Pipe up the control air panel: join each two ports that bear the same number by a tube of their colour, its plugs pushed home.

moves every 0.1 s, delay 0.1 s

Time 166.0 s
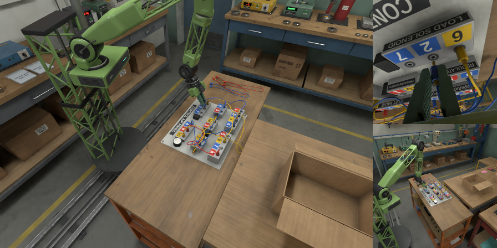C546 R527706488543585468559501581013e515538507

R500509500
R500511500
R500513500
R500513500
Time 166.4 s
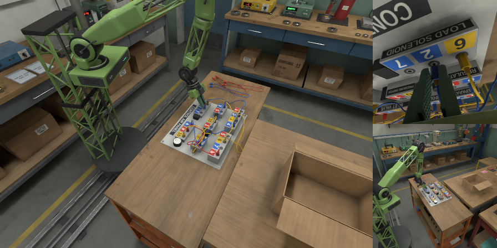C546 R527710488543584468559501581013e518542507

R500514500
R500513500501500501500
R500512500
R500506499
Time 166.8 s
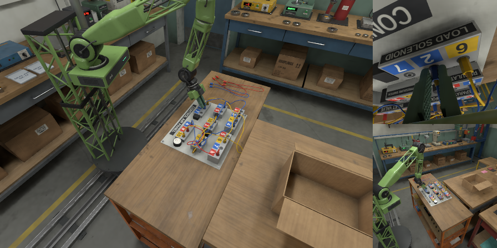C546 R527711488545583467559500581013e519545508

R500500499
R500498500
hold
hold
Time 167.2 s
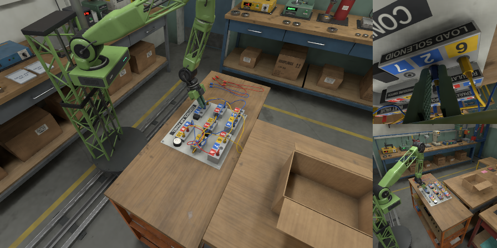C546 R527711488543585468559501581013e518543507

R500500500
hold
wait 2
R500500500500500500513
hold
